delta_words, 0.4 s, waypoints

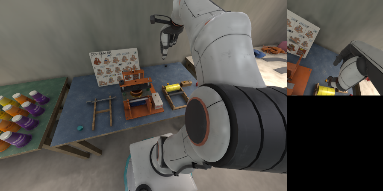R 124 296 600, 0 100 3, -1 -3 100, 26, tips 21 33 177, 22 100 178, 9 61 105, -14 57 94, -31 55 85. Base. Head -15 50. Camera 658, 0 77 64, 100 0 0

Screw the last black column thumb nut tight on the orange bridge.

R right 1 tipaway 0 close 1t500500500i500499500m500500500r500500500l500500500 B522419500 E500500
